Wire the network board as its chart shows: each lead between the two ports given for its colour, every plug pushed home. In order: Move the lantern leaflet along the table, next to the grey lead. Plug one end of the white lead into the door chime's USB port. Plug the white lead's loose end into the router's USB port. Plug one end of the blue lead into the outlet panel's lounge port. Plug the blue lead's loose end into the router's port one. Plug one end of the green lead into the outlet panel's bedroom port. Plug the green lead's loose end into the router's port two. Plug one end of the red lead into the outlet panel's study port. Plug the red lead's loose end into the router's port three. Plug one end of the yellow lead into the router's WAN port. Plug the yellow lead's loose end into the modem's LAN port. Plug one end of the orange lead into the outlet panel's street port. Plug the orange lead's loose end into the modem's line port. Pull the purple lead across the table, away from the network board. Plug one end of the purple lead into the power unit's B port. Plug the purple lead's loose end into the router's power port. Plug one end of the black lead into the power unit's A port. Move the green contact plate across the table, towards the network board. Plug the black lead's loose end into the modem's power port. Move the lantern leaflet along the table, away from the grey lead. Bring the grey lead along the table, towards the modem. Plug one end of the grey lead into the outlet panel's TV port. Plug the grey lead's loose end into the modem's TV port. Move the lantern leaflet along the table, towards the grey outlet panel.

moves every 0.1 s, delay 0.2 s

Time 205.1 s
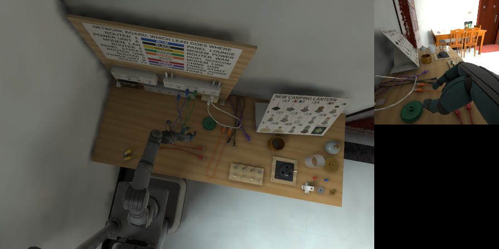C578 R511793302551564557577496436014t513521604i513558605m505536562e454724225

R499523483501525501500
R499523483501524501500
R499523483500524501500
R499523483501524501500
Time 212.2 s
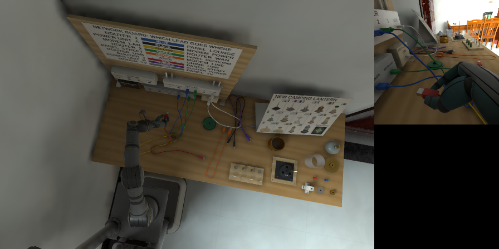C578 R474814329533564569590500457005t513526604i514550605m505537553e447738246

R513515559500483500500t502519493i503481492
R513509555
R510503541501495500500
R507500523t506518493i495482491
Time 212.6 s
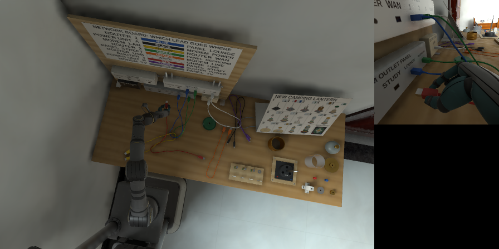C578 R475820348516565574598500479003t512527604i520548605m505537553e449745252

hold
Rt506517494i495482492
Rt505513496i501486494
R501500500t502509498i501491497
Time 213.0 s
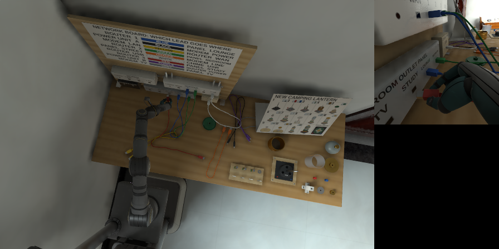C578 R477820356515564575598500481004t511526604i514549605m505537553e450753256

hold
hold
hold
R501499501501503503500
